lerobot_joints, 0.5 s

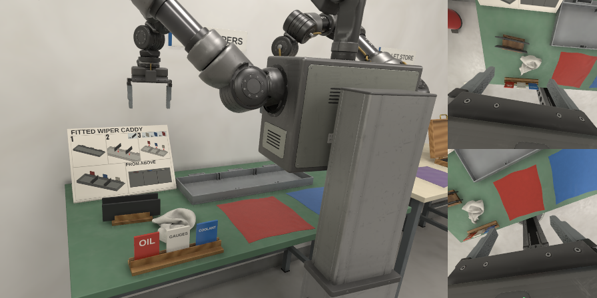R joints 126 -2 -84 120 -73 32 -141, 316 22 419, 0 0 -100, 0 -100 0, 110. L joints -16 134 16 118 -63 34 139, 406 452 419, 0 0 -100, 0 -100 0, 110. Torso joints 845. Base. Camera -634 560 583, 90 -33 -28, -32 -94 6
{"right_j1.pos": 125.7, "right_j2.pos": -2.0, "right_j3.pos": -84.4, "right_j4.pos": 120.1, "right_j5.pos": -73.4, "right_j6.pos": 32.3, "right_j7.pos": -141.2, "right_grip.pos": 100, "left_j1.pos": -16.1, "left_j2.pos": 134.4, "left_j3.pos": 16.2, "left_j4.pos": 117.8, "left_j5.pos": -62.7, "left_j6.pos": 34.0, "left_j7.pos": 139.2, "left_grip.pos": 100, "t1.pos": 845.1, "forward.pos": 0.0, "left.pos": 0.0, "turn_left.pos": 0.0}

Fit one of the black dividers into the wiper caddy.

{"right_j1.pos": 125.7, "right_j2.pos": -2.0, "right_j3.pos": -84.3, "right_j4.pos": 120.2, "right_j5.pos": -73.4, "right_j6.pos": 32.2, "right_j7.pos": -141.1, "right_grip.pos": 100, "left_j1.pos": -15.9, "left_j2.pos": 134.3, "left_j3.pos": 16.2, "left_j4.pos": 118.1, "left_j5.pos": -62.8, "left_j6.pos": 34.0, "left_j7.pos": 139.3, "left_grip.pos": 100, "t1.pos": 845.0, "forward.pos": 0.6, "left.pos": 0.1, "turn_left.pos": 18.5}
